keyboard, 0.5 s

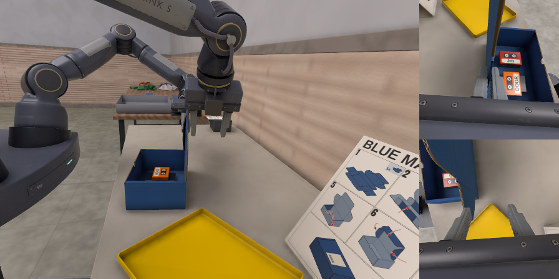R 7 149 510, -4 90 43, 100 0 8, 57. L -68 222 766, 6 59 -81, -100 -1 -8, 5. Base. Camera 397, 2 32 95, 100 -6 0

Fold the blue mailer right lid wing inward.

R> a3 f61 w1 k7 L> x5
